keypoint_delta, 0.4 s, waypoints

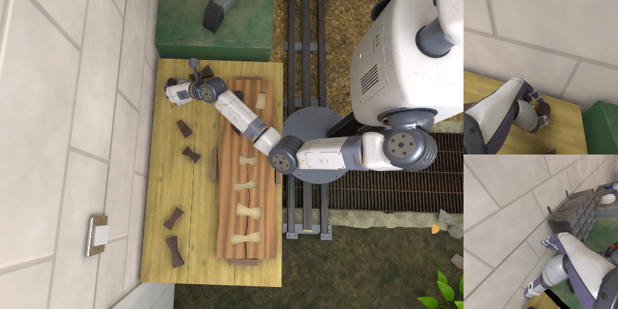R -30 694 627, -83 45 -33, -38 -1 93, 96, tips 15 -12 123, 21 106 124, 4 106 125, -13 107 122, -28 104 102. L -219 1078 459, -35 71 62, 87 -1 49, 15, tips 14 -24 124, 16 -64 125, 7 -44 70, -10 -40 62, -21 -40 56. Base. Camera 1974, 1 98 17, 100 -1 0

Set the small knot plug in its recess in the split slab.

R500500500 L575453473464502480493502489t505461484i506537481m500500496r500500496l500500498 B500500500
